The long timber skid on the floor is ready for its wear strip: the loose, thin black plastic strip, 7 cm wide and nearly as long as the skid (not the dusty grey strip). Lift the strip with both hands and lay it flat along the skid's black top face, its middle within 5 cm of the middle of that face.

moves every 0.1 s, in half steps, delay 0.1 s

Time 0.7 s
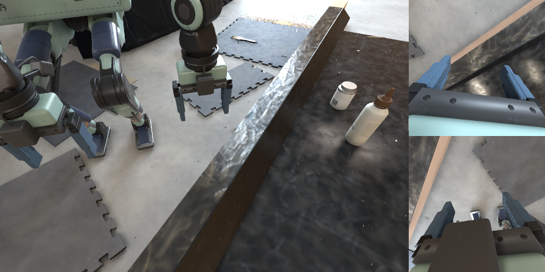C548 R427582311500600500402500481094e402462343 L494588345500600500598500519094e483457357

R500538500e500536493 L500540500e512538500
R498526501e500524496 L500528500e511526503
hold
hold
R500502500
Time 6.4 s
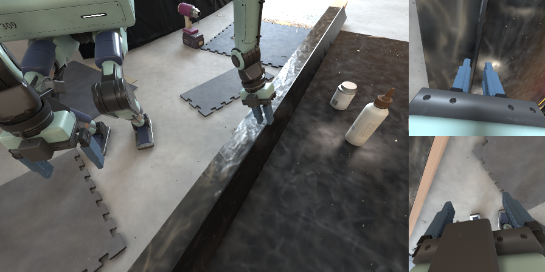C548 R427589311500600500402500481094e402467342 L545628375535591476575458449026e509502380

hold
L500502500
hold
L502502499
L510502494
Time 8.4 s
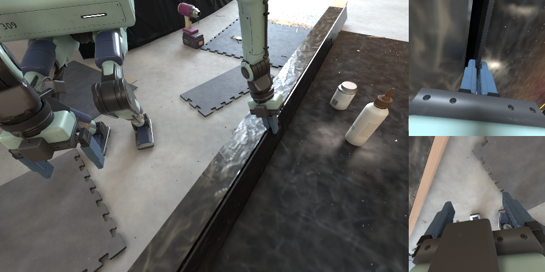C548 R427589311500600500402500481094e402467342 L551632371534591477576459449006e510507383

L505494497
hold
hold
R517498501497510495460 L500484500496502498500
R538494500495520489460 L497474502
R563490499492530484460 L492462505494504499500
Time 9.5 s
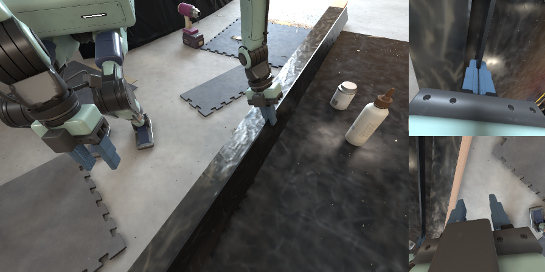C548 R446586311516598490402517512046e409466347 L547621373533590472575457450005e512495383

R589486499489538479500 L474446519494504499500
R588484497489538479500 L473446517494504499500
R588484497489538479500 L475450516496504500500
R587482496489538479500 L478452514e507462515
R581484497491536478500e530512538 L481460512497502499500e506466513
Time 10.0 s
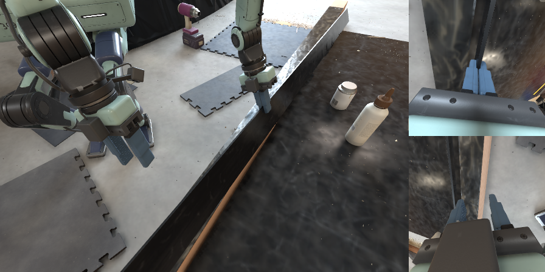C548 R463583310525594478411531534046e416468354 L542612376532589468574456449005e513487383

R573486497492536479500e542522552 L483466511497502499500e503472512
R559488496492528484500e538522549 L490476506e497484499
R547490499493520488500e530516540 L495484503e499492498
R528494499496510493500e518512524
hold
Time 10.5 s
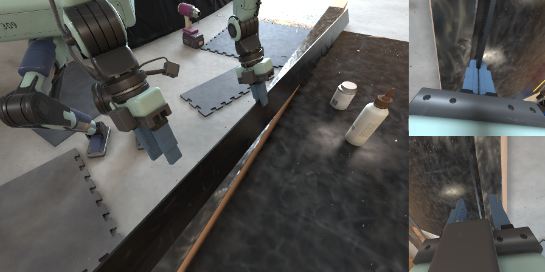C548 R477581310530589466425544550046e425472365 L540608378530589467574456449005e513481385

hold
hold
hold
R504518495
R510538489 L498492501498500497500
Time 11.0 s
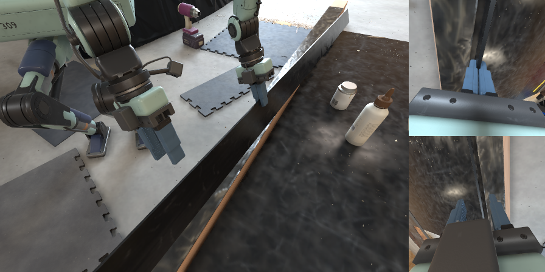C548 R478581309531589466426545550046e425473366 L540608378530589467574456449005e513481385

R518566479
R523582472
R524580474 L500492500
R521568477
R517548482
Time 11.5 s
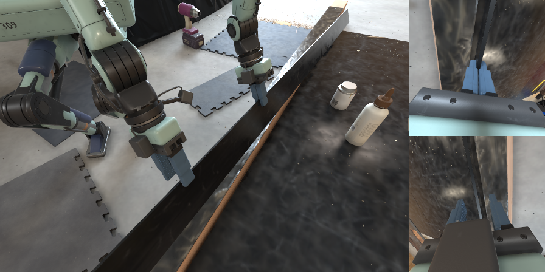C548 R482595305530589466426544550046e426489364 L540608378531589467574456449005e513482385

R511534488
R506518494
hold
hold
R500500500500500500460
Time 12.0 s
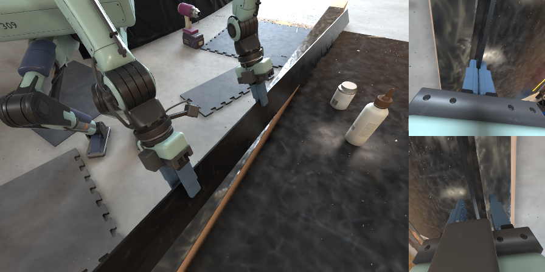C548 R484600303530589466426545550046e424501364 L540608378531589467574455449005e513482385

R500500500500500500460
R500500500500500500474
hold
hold
hold
hold
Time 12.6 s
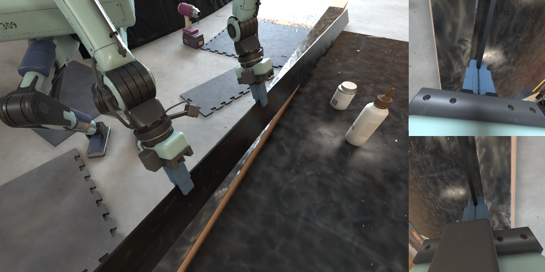C548 R484600303530589466426544550006e424501364 L540608378531589467574455449005e513482385

hold
R499498498 L500484500
R499496498501502497500 L502478499501502497500
R496492498 L502470499501502494500
R494490499502502496500 L501466497501502494500
R493488497501502494500 L497462499502502492500
R494486494501500494500 L496458498
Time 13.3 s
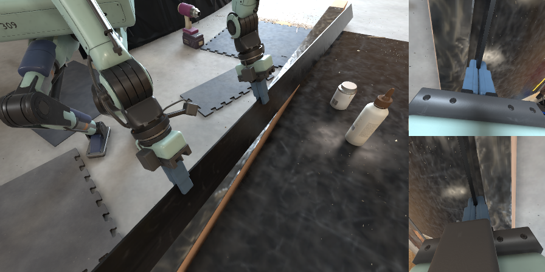C548 R484598303532589467427545552006e424498362 L540604377533589468573455448005e512478383

R492486495500500493500 L494458499501500490500
R490484495500500493500 L492456498501500490500
R487486494498500489500 L486458500497500488500
R487486494497498488500 L480460503496498486500
R484492493494496487500 L473466505493496485500
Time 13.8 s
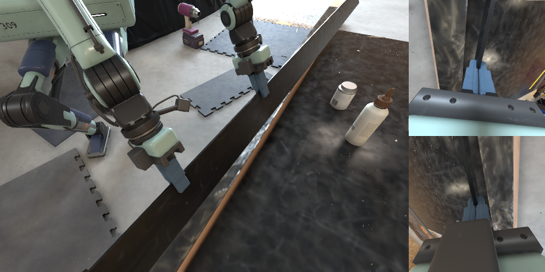C548 R482595302539586468430551551006e421491356 L538597377539586469570450449005e509473380

R484492493494494487500 L468470508492494484500
R485494495494494487500 L469476510492494486500
R488494496494494490500 L472478508493496488500
R493496497496498493500 L483484506495498492500
hold
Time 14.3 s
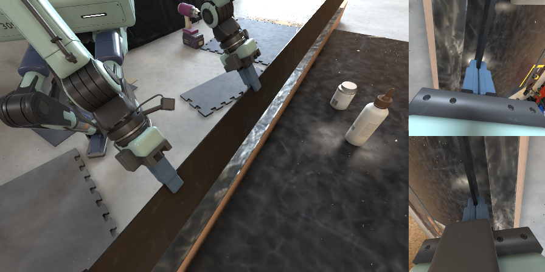C548 R480594301547582466433558546006e414488348 L532593378548582468567442454005e507473377

hold
hold
hold
R494536501494500490500 L493524504493502488500
R490568506487500482500 L490556506486500481500
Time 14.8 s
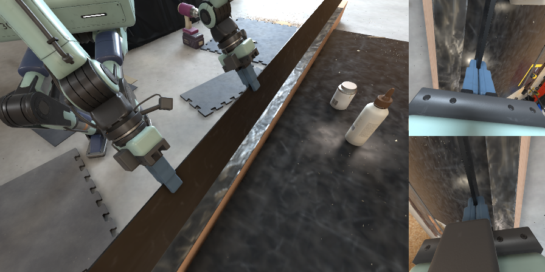C548 R480594301549580465434560545006e412488346 L532594378550580466566440455005e507475376

R485592507484500477500 L483582511482500476500
R487590506485500479500 L486580511484500477500
R489580505486500481500 L487570510485500479500
R492572505489500483500 L491560508488500481500
R492560503492500486500 L493548504491502485500
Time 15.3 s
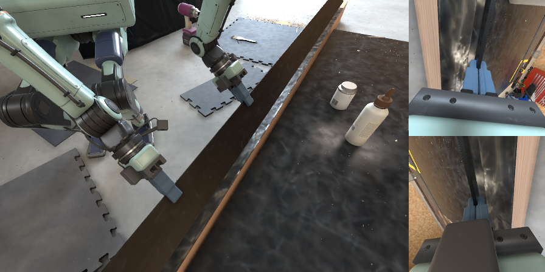C548 R477611302560568457444574537006e401511341 L529612380561568459556426462005e507503377

R494550501495500492500 L495538503494502490500
R496540500 L497528502
R499532498 L498522501e498528513
R501524497 L500514500
R501518497499500498521 L502514499500500500521
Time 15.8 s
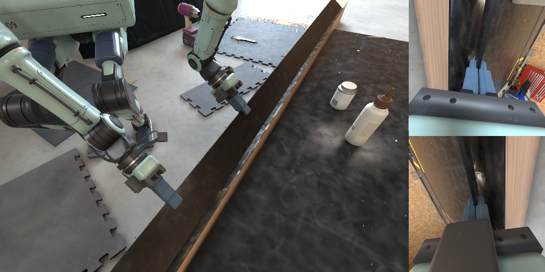C548 R477619302563565456446576536006e398521344 L529619380563564457553424464005e506512379

R501510497 L502508499
R500508500498500501531 L497508502498500501534
R501506502
R498504501498500501520 L497504502497502499518
R498504501 L497504502
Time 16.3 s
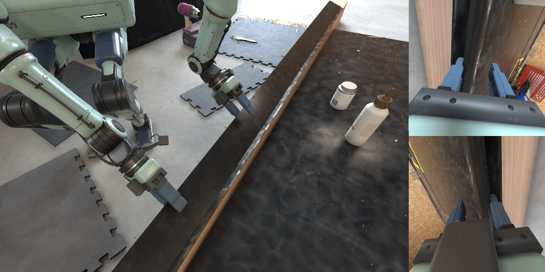C548 R477621302562564456446577535068e398524346 L529621380563564457553423464069e506514380

R496508505500500500516 L497508502500500500515
R497506502 L497508502
R496508505500500500509 L494510501500500500509
R495508503 L494508501
R495510503 L495510503
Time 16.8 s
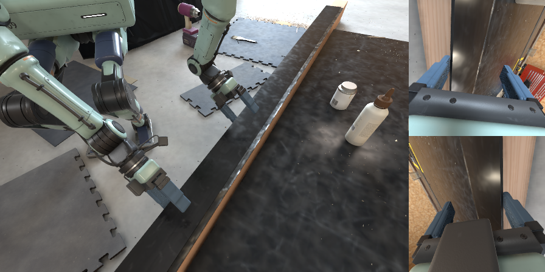C548 R476623303563564456446577535094e398525347 L528623380563564456553423464094e505516381

R496508500 L495508503
R496506500 L497506502
L497504502
hold
hold
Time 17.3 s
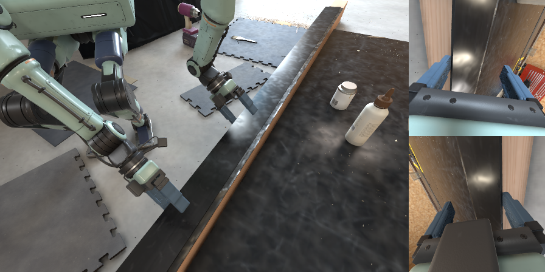C548 R475624303563564455447577535094e397527347 L528625381563564456553423464094e504518381

hold
R484498512 L484490512504500507500
R469494522 L467478523508500514500
R464488525493492504500 L453454531513500518500
R470482521485484509500 L450436533514500519500
R476472518479476515500 L455418530514500519500
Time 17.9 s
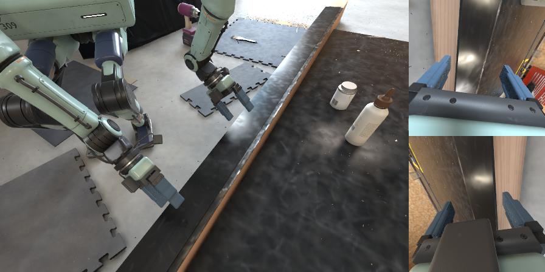C548 R471623306563564456445577533094e395522343 L522620385559570460558429461094e506510379

R477462516474472519500e516436481 L464410525515500521500e517390485
R480454513472472520500e523428484 L473408517515500521500
R481450512472470520500 L481416512515500521500
R485448507472470520500 L486430508511500517500
R488446507472470520500 L492448505507500512500
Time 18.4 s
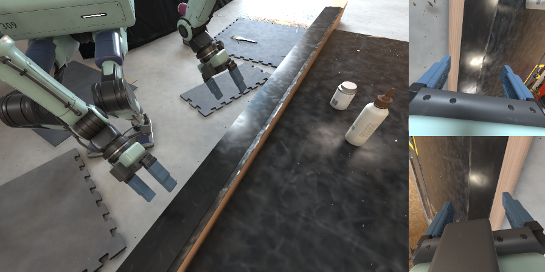C548 R466615310563564456431572506094e398507339 L515602389547582468568443454094e508486376

R492446505472472520500 L497468502
R493446507472472520500
R493446504472472520500 L500496500
R496446505472470520500
R497448502472470520500
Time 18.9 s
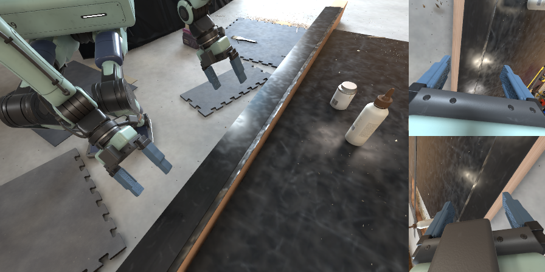C548 R464603311563564457423560476094e403493339 L515596390544585470570447452094e508481376

R498454501472470520500
R498462501477476516500
R500472500485484509500
R500482500
R500494500497498502500
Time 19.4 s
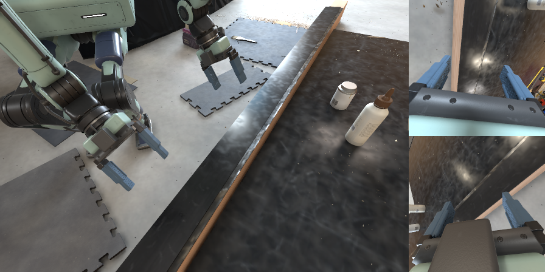C548 R464594311564564457424545453094e407484342 L515596390544585470570447452094e508481376

hold
hold
hold
hold
hold
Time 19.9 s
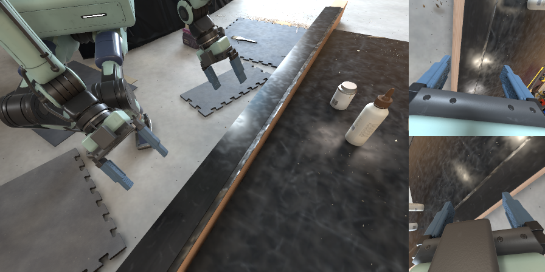C548 R464594311563564457424544453094e407484342 L515596390544585470570447452094e508481376

hold
hold
hold
hold
hold
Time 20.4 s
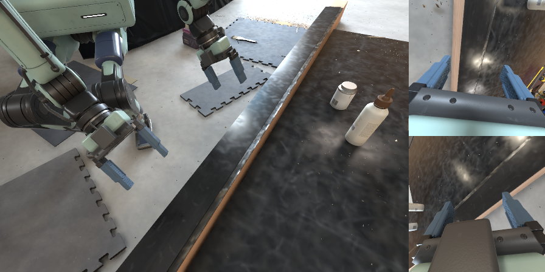C548 R464594311563564457424544453094e407484342 L515596390544585470570447452094e508481376

done
